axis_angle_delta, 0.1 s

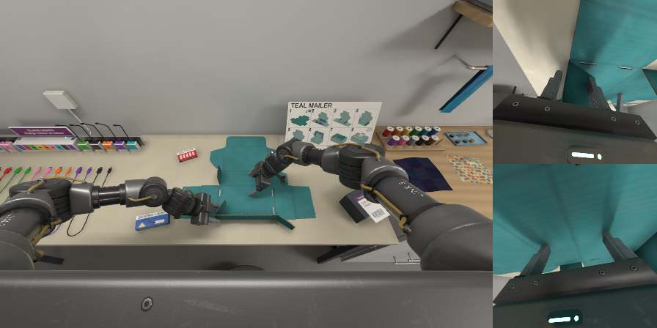R 543 -21 18, 0 50 -86, -100 -1 0, 99. L 390 120 44, 13 -49 -86, 99 0 14, 48. Base. Head 0 55. Camera 119 0 786, 57 0 -82, 0 -100 0

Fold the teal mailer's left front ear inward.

right position: 0.1 0.0 -0.9; rotation: -0.98 0.17 0.04 0.3; gripper: 10.0
left position: 0.0 -2.3 -0.2; rotation: 0.00 1.00 -0.01 3.3; gripper: 2.7
base: 0.0 0.0 0.0
